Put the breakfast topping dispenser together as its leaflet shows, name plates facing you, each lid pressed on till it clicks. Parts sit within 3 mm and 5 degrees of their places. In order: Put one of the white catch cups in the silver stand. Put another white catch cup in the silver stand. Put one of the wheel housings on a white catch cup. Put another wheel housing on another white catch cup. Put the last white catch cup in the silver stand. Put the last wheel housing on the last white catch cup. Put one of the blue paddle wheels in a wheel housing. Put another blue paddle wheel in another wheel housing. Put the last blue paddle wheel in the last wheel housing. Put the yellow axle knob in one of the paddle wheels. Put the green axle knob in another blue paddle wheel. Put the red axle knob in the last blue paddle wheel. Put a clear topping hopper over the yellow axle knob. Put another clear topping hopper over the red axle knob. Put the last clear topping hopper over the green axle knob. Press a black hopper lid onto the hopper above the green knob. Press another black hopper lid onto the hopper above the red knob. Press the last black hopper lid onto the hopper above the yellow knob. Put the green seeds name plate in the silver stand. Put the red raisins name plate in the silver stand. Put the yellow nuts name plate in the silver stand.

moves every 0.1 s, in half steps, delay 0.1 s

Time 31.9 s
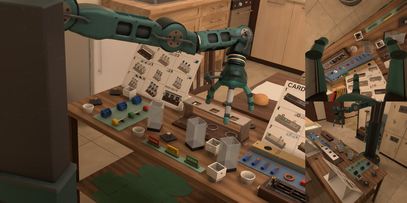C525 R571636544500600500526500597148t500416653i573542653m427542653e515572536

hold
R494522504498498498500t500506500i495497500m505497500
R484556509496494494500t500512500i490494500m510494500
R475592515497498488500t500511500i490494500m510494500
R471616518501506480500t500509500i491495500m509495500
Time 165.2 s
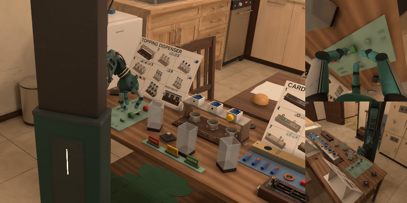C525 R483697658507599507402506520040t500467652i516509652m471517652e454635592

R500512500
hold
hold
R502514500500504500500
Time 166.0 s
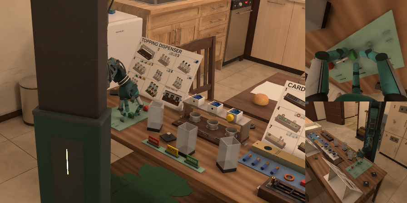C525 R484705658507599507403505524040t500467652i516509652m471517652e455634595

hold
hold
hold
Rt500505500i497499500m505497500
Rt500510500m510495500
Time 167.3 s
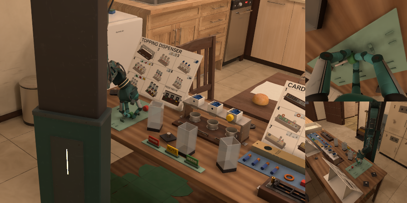C525 R484707658507599507403505524017t500476652i503502647m480511651e455634595

Rt500512496i497498499m513492494
Rt500512495m513492494
R500496500i496497497m514491493
R502474500m513491493
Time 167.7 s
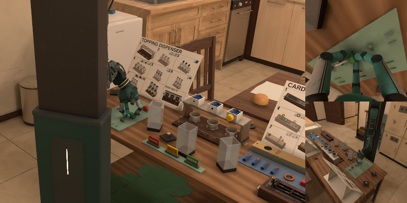C525 R484706658507599507403505524018t500476652i504502648m480511652e455634595

R504448498i496497497m513491493
R513418489m513491493
R527400481498500498500t500513495i495496497m514490493
R542396470t500515493i493495495m516489491
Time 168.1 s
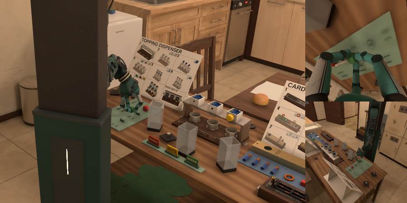C525 R486694657507599507403505524018t500476652i504502647m480511652e455635591

R556402461t500516493i491494494m518487490
R572414452t500517492i491494493m519487489
R583430446498498498500i491494493m519486489
R593454441500498498500i491494494m519486489
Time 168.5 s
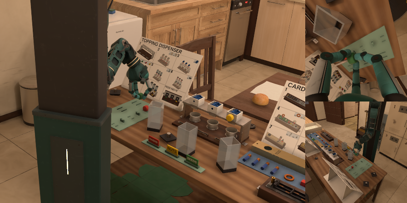C525 R498674649508599507403506523017t500476652i503502647m480511652e455635589

R599476439i492494494m519486489
R605500442502498496500i492494494m519486489
R608520452i492494494m518486489
R606540466502498496500i492494494m518486489
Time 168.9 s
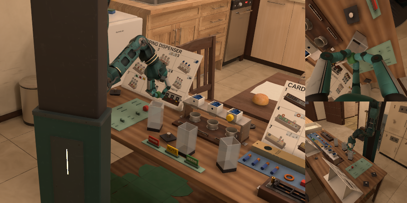C525 R519671636509599508403507522017t500477652i503502647m480511652e457635588

R601550483504498496500i492494494m518486489
R584548504504500498500i492494494m518485489
R563534523504500498500i492494494m518485489
R544522532i492494494m518485489
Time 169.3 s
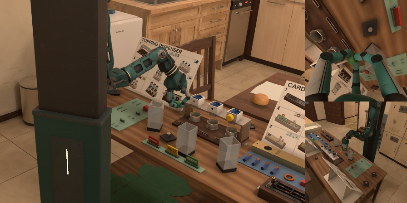C525 R538680634509599510403507521016t500477652i503502647m480511652e465634593

R528514529i493494495m518485489
R513506517i494494495m518485489
Rt500512495i500498500m511488494
Ri500498500m511488494
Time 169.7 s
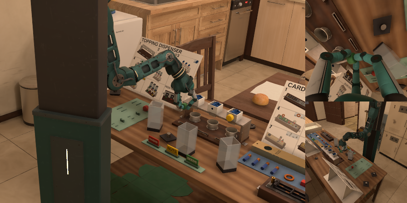C525 R543682639510599511403507521016t500477652i502501646m480511652e468633596

Ri500498500m511488494
R500500500502500498500i499497499m512487493
R500500502506502494500i499497499m512487493
R502502502512506491500i499497499m511487493
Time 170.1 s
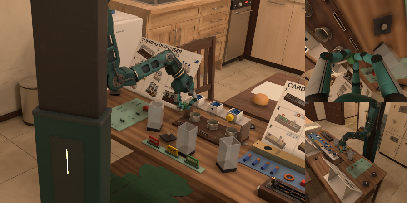C525 R543682639511599512403508521017t500477652i503502647m480511652e467633595

R507500510510504493500i499497499m511487493
R513500515t500513494i499497499m511487493
R519500521500500498500i499497499m511487493
R519500521i499497499m511487493
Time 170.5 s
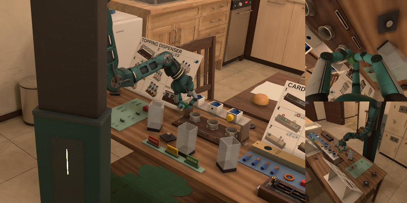C525 R545682641515597516404511524017t500477652i503502647m480512652e468633596

R519498521i500498499m511487493
R517500519i500498499m511487493
R517500519i500498499m511487493
R517498519i500498500m511486493
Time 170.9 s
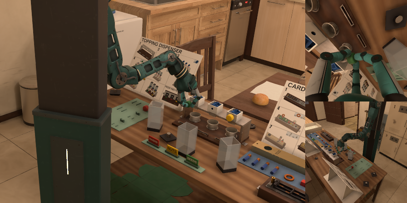C525 R549682645515598516404511524017t500477652i503502647m480512652e472632600

R517498521i500498500m511486493
R517500519i500498500m511486493
R511500511i500497500m511486493
Rt499513494i499497499m511486493
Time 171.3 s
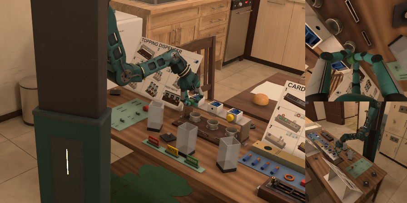C525 R553682649515598516404511524017t500477652i504502647m480512652e476630603

Rt499514494i499497499m512486493
Ri499497499m512485492
Rt499514494i499497499m512485492
Rt500495499i508505503m496501499
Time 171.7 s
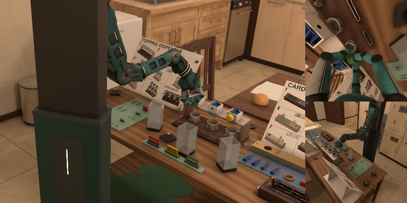C525 R553682649515597516404511524017t500477652i503502647m480512652e476630603

Rt500492499i506503501m496503499
hold
Rt500491499i506504501m494503499
Rt500496501i508505503m494504501
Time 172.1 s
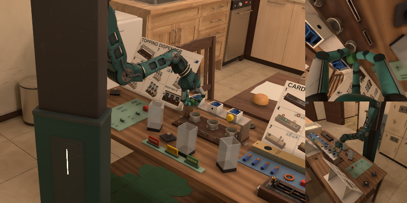C525 R553682649516597516404511524030t500468651i509505649m476514651e476630603

Rt500499502i506504504
R500500502m498501502
hold
hold
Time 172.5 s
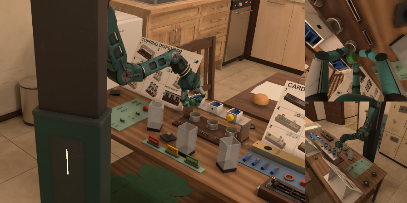C525 R553682650515597516404511524039t500467652i516509653m472516653e476630603

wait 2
R496476494
R489454491
R476446493500500502500
R456452502498500504500
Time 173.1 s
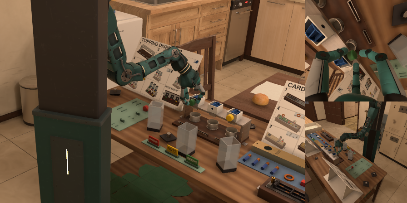C525 R551676648516597516404511524039t500467652i516509653m472516653e474631602

R429468522496500504500
R406484541494500504500
R393506554494498506500
R393522560494498506500
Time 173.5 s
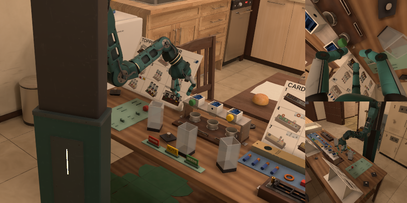C525 R535670654513598514403510524039t500467652i516509653m472516653e468632602

R397536561494498506500
R403544561
R409556561496498504500
R415566560496498504500
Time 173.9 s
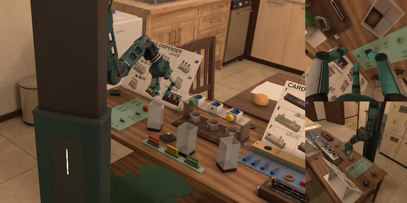C525 R514678667510599510403508522039t500467652i516509653m472516653e463632606

R431574554496498504500
R450578543
R471568528
R491550513500500502500
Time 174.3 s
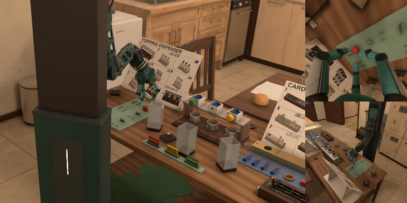C525 R501694677508599508403507521039t500467652i516509653m472516653e461630614

R500528502
hold
R500500500
hold
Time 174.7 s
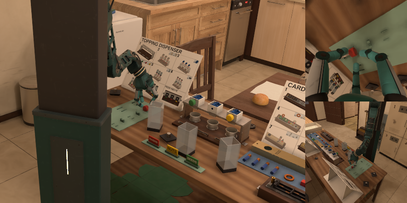C525 R501699678508599508402506521039t500467652i516509653m472516653e462629615

R500502500
R502516502500498502500
R504530502
R502534502500498502500
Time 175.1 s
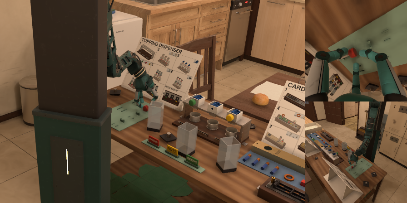C525 R501702678507599508402505520039t500467652i516509653m472516653e462629616

R502532502
R500520502
hold
hold
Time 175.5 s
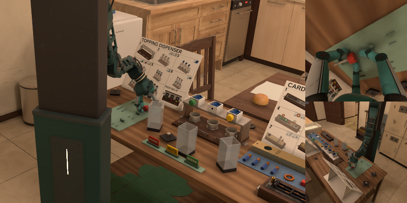C525 R501707678506599508402505520039t500467652i516509653m472516653e463628618

hold
Rt500506500i497499500m505497500
Rt500511500m510494500
Rt500512500m511494500
Rt500512500m511494500
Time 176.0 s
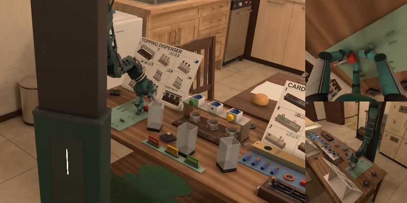C525 R501707678506599508402505520027t500475653i514508653m479512653e463628618

Rt500503498i495497497m504498497
R500500500t500509495i487492493m512493493
Rt500515491i480489487m520489487
Rt500511494i489494493m514492492
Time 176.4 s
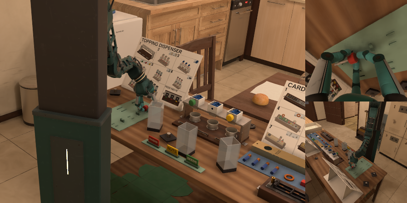C525 R501707678506599508402505520018t500477652i505503648m480512652e463628617

Rt500509496i497498498m511493494
Rt500511496i496498498m513492494
hold
hold
R502472498i495497497m513492493
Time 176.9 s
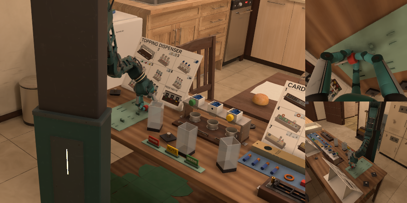C525 R501706678506599508402505520018t500477652i505503648m480512652e463628618

R508442494502500498500
R525416479
R542406460t500512494i493496496m515490492
R559408441502500500500t500514493i491495494m517489491
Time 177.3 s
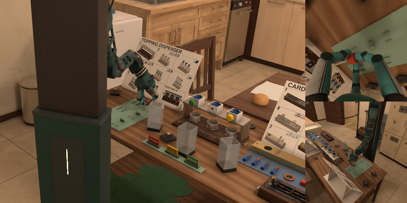C525 R505694676507599509402505520018t500477652i504503648m480512652e463631610

R568420426502498498500t500516492i490494493m519488489
R574438414m519487489
R575448408500500498500m519487489
R575462404502500498500m519487489
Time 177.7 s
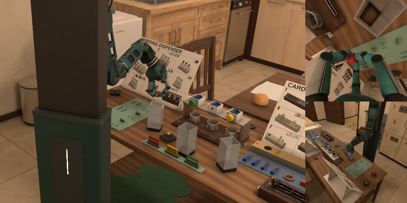C525 R519678660508599510402506519017t500477651i504502647m480512652e464633600

R575472400m519487489
R575484396m519487489
R577494396m518487489
R577506398500500498500m518487489
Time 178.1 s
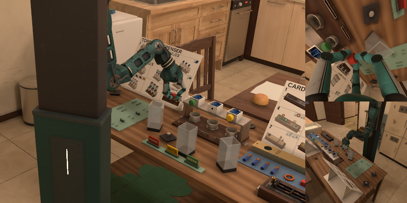C525 R534673639508599512402506519017t500477651i504502647m480512652e464634593

R577516402m518487489
R578526418m518486489
R579532440m518486489
R571532476m518486489
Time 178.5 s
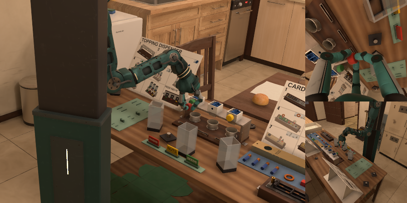C525 R550677620508599512402506519017t500477651i504502647m480512651e470633591

R556528507m518486489
R541520526m518486489
R528512529m518486489
R513504519m518486489
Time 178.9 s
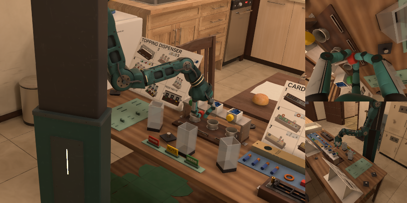C525 R561682621508599512402506519017t500477651i504502647m480512651e478631594

R504500508500498498500m518486489
Rm517485489
Rm517485489
Rm517485489
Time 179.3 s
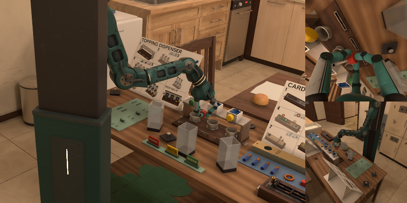C525 R563682622509599512402507518017t500477651i504502647m480512651e479631595

R500500500502500498500m517485489
R502500502504500496500t499515493m517485489
R511500511t499515493m517485489
R517500521m517485489
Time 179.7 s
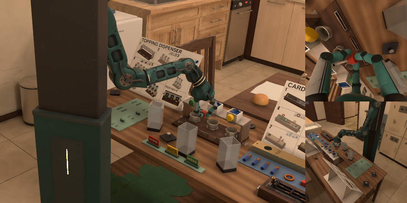C525 R563682623511599513402508518017t500477652i504502647m480512651e479631595

R521500525i491495494m517485489
R521500525t499516493m517484489
R523500525t499516493m517484489
R521498525t499516493m517484489
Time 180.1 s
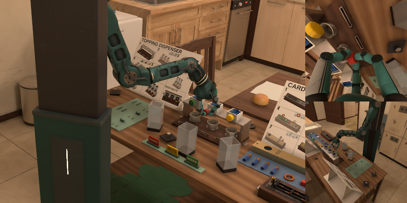C525 R567683628511599513402508518017t500477652i504502647m480512651e484628598

R521498525t499516493m517484489
R519498523m517484489
R513500515m517484489
Rt499516493m517484489
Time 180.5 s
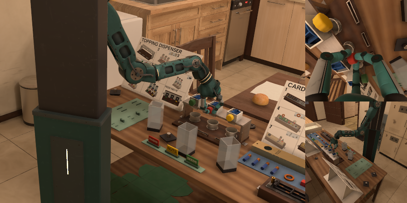C525 R572682632511599513402508518017t500477652i504502647m480512651e488626601

Rt499516493i492495495m517484489
Rt499516493m517484489
Rt500496499i506503501m500498498
Rt500492499i505503500m496503499
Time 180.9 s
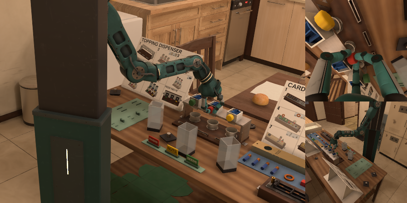C525 R572682633511599513402508518017t500477652i504502648m480512651e488626601

Rt500493498
Rt500492499i505503501m495503499
Rt500496501i508505503m493504501
Rt500498502i507504504m495503502
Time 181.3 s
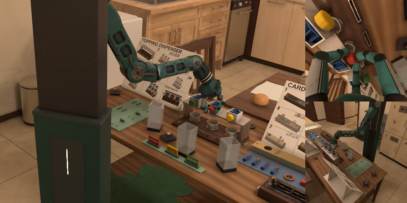C525 R572682633511599513402508518031t500468650i510506648m476514650e488626601

Ri504502503
Ri501501502
Ri500500501
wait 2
R496478494t500497500i516509500m498501500
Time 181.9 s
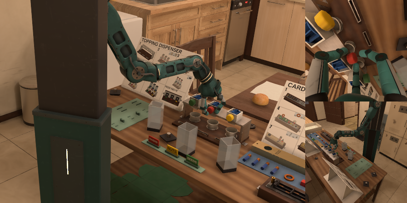C525 R572682633511599513402508518039t500467652i515509652m471517652e488626601

R489454489t500491500i521512500m493504500
R481440475498502502500t500486500i523513500m488507500
R470440458496502504500t500483500i520512500m485509500
R459444436492502506500t500484500i517510500m485509500
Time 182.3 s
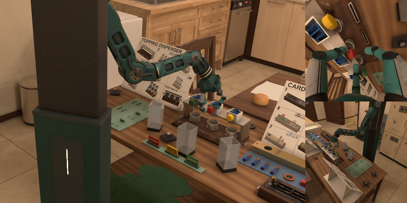C525 R569673629511599512402508519068t500456652i536521652m463521652e485628598

R446454419490502509500
R439468407490502509500
R437482403492502508500
R437500403492502508500
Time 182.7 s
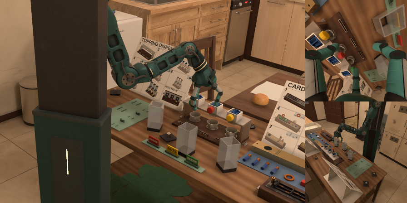C525 R558664612506600507402505520097t500443652i549528652m451528652e477632592

R439514407490502509500
R450532424490502509500
R465542446
R480546469496500504500
